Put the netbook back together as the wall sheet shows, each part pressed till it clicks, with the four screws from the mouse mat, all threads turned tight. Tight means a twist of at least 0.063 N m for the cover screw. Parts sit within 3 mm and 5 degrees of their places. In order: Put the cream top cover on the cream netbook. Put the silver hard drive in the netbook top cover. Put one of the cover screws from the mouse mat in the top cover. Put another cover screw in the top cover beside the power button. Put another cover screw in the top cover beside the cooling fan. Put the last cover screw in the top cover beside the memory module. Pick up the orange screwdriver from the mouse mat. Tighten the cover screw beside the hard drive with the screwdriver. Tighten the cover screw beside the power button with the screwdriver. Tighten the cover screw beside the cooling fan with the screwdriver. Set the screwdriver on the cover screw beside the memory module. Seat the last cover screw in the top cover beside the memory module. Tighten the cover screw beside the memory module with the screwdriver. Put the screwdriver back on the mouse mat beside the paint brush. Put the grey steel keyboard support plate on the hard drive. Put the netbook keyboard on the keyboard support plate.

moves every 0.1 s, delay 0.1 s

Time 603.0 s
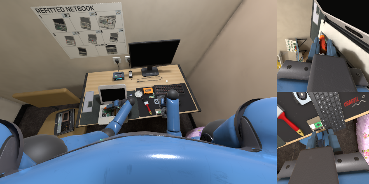C560 R551690318500600500599500489030e549651240 L427702324409542495541591506020e450649259 E495560

L497501499498500499500
L498500499497501498500
L499499500498501497500
L500499500
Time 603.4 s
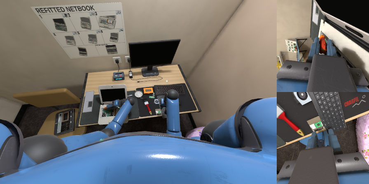C560 R551690317500600500599500489030e549651240 L428701324410543495543590503020e450649258 E495560

L500499501500500499500
L500499501500500499500
hold
hold
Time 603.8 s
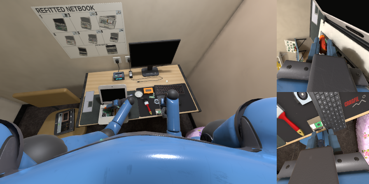C560 R551690318500600500599500489030e549651240 L428701324411545494545589503020e450649258 E495560

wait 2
L500499500
hold
L500499500
L499498500
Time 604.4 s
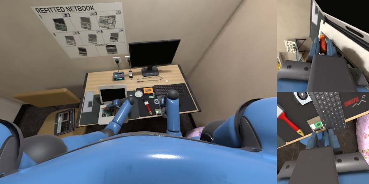C560 R551690317500600500599500489030e549651240 L428701324411545495545589503020e450649258 E495560

hold
hold
hold
L500500500
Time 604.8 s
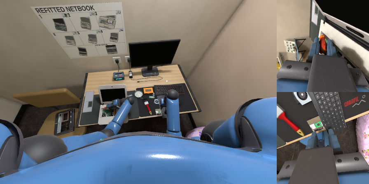C560 R551690317500600500599500489030e549651240 L428700324411546495546589503020e449649257 E495560

hold
L499501500
hold
L498501500
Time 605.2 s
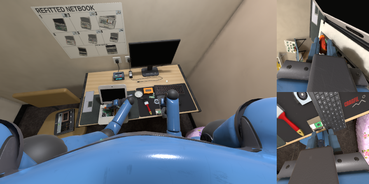C560 R551690317500600500599500489030e549651240 L428701324411545495545589503020e450649258 E495560

L497500500
hold
L496500499
hold
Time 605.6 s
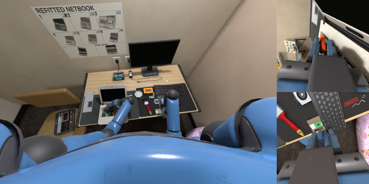C560 R551690318500600500599500489030e549651240 L427701325411546495546589503020e449649258 E495560

L497499499
hold
hold
hold
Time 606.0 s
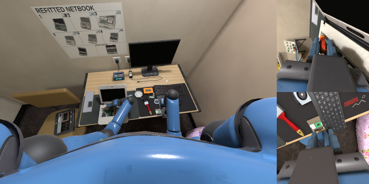C560 R551690317500600500599500489030e549651240 L427700324411546495546589503020e449649257 E495560

L498500499
L499500499
L501500500
L503500500
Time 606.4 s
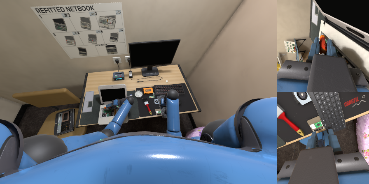C560 R551690317500600500599500489030e549651240 L427700324411546495546589503020e449649257 E495560

L505499500
L505497500500500498500
L502491500501500491500
L497486499501500483500
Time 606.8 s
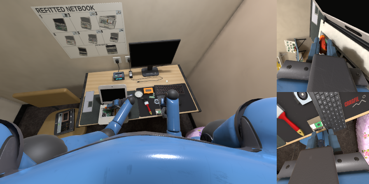C560 R551690317500600500599500489030e549651240 L429700325411546495546589503020e450649258 E495560

L491487499501500480500
L488491499501500480500
L488493500502500479500
L488494500502500479500
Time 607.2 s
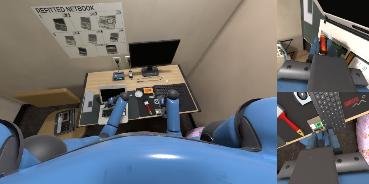C560 R551690318500600500599500489030e549651240 L426695324428569496569572504020e445650251 E495560

L489493499501500480500
L489492499501500480500
L489492500501500479500
L489492500501500480500
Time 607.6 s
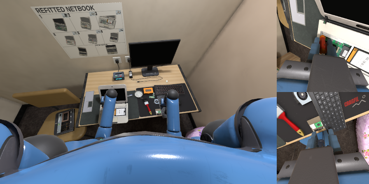C560 R551690317500600500599500489030e549651240 L421692324454589497589546505020e442651246 E495560

L491493499501500484500
L494495499501499489500
hold
L500499500500500499500
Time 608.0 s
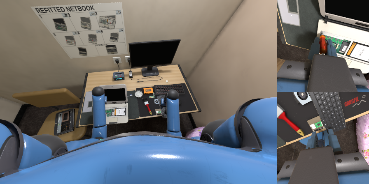C560 R551690317500600500599500489030e549651240 L417689324478598499597522506020e441651247 E495560

hold
hold
L499501500500500502500
L498502499500500504500
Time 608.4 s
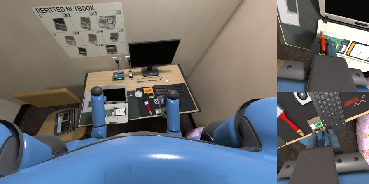C560 R551690317500600500599500489030e549651240 L417689324479598499598521506020e441651248 E495560

L499502498499500504500
L500502499499500504500
L500502499500500503500
hold
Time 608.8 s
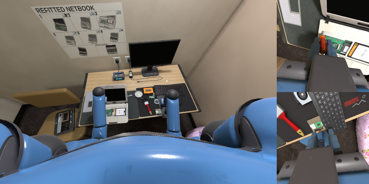C560 R551690317500600500599500489030e549651240 L416690324473596498596527506020e441651247 E495560

L500501500
L500500500
hold
hold
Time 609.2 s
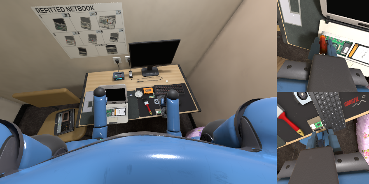C560 R551690317500600500599500489030e549651240 L417691324472596498596528506020e441651247 E495560

hold
L499500499
hold
L499500500
L499501500
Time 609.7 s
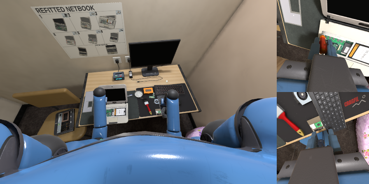C560 R551690317500600500599500489030e549651240 L416691323472596498596528506020e441651246 E495560

hold
L499501500
L499502500
hold
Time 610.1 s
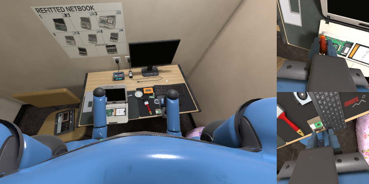C560 R551690317500600500599500489030e549651240 L416691323473596498596528506020e441651246 E495560

hold
L499502499500500499500
L498503499500500498500
L496502499500500494500
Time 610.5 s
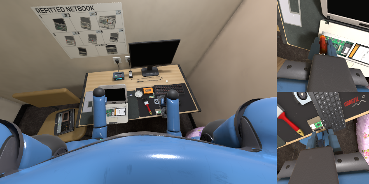C560 R551690318500600500599500489030e549651240 L416691323473596499596527506020e441651246 E495560

L494502499500500490500
L493502499500500489500
L493502499500500489500
L493502499501500489500
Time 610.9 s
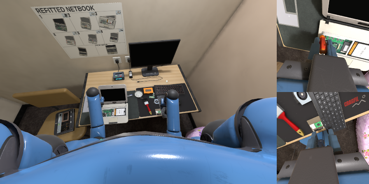C560 R551690318500600500599500489030e549651240 L413691323488599499599512506020e440651248 E495560

L493503499501500489500
L494503500500500491500
L496503500500500494500
L498503500500500497500
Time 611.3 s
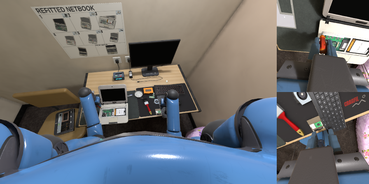C560 R551690318500600500599500489030e549651240 L411691323503600500600497506020e438650251 E495560

hold
hold
L498503499501500497500
L497502498503500494500
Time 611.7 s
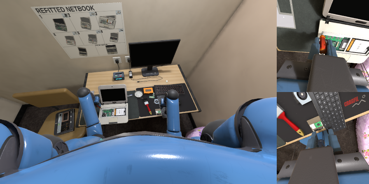C560 R551690318500600500599500489030e549651240 L410691323505600501600495506020e437650251 E495560

L497502498503500493500
L497503498502500493500
L497503499501500493500
L497503499501500494500
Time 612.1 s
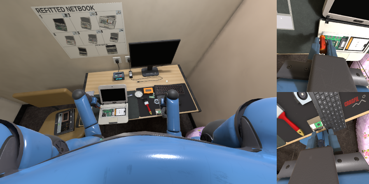C560 R551690318500600500599500489030e549651240 L409691323516599505599484506020e436650251 E495560

L498503499501500494500
L498503499501500495500
hold
hold
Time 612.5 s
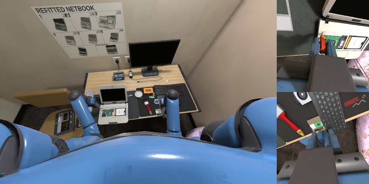C560 R551690318500600500599500489030e549651240 L408691322523597507597477505020e435650251 E495560

hold
L503502500498500504500
L506502501497500509500
L507502501497500511500
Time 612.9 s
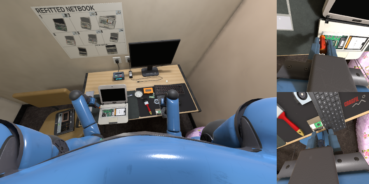C560 R551690318500600500599500489030e549651240 L408691322518598505598481505020e435650251 E495560

L506503501497500510500
L504504501498500505500
L501506500
L499506499501500496500
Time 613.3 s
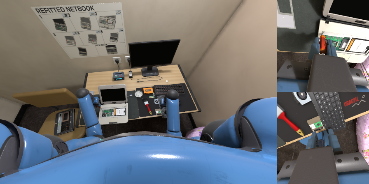C560 R551690318500600500599500489030e549651240 L410691323506600502600494506020e437650250 E495560

L497507499502500492500
L496507499502500491500
L496507499501500492500
L497507498501500492500
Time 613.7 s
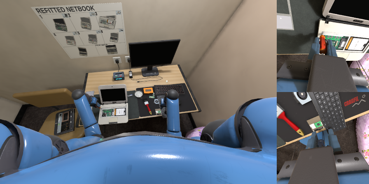C560 R551690318500600500599500489030e549651241 L409691323517598505598483505020e436650251 E495560

L497507498501500493500
L499507499501500495500
hold
hold
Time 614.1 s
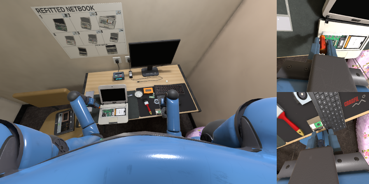C560 R551690318500600500599500489030e549651240 L407691322525596508597474505020e434650252 E495560

hold
hold
hold
L500506499500500497500
L499507498500500495500
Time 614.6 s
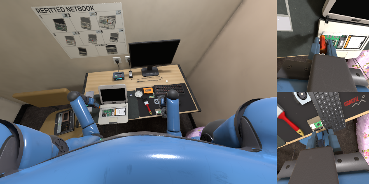C560 R551690318500600500599500489030e549651240 L407691322525597508597475505020e434650252 E495560

L499507498500500494500
L499507498500500494500
L499507499501500494500
L499507499500500495500
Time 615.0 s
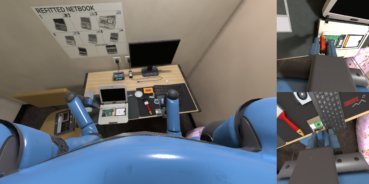C560 R551690318500600500599500489030e549651240 L406692322533594509594467505020e433650253 E495560

L501506499500500497500
L502506499
hold
hold
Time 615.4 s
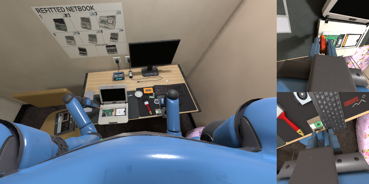C560 R551690318500600500599500489030e549651240 L405692322537592511593463504020e432650253 E495560

hold
hold
hold
L501507499500501497500
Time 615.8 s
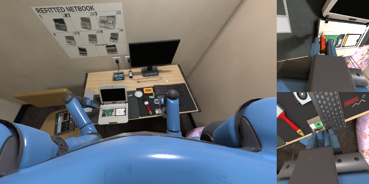C560 R551690318500600500599500489030e549651240 L405692322537592511593463504020e432650253 E495560

L500507498502500495500
L500507498502500494500
L500507498501500494500
L501507499500500494500
